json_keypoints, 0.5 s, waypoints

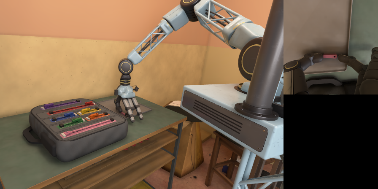R 643 247 731, -4 -1 -100, -97 -26 4, 43, tips 0 -34 158, 30 123 158, 0 32 161, -30 122 159. Base. Camera -307 629 1184, 85 -44 -30, -43 -90 9
{"arm": {"points": [647.5, 248.4, 850.9, 672.9, 254.9, 729.7, 612.4, 238.7, 732.4], "thumb": [0.0, -34.2, 157.7], "index": [30.3, 122.8, 158.5], "middle": [0.0, 31.8, 160.5], "ring": [-30.3, 122.1, 159.0]}, "base": [0.0, 0.0, 0.000]}

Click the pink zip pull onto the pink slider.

{"arm": {"points": [647.7, 248.6, 885.3, 673.4, 254.5, 764.1, 612.4, 239.8, 766.7], "thumb": [0.0, -33.9, 157.8], "index": [30.3, 124.8, 156.7], "middle": [0.0, 32.1, 160.5], "ring": [-30.3, 123.4, 157.9]}, "base": [0.2, 0.0, 0.000]}
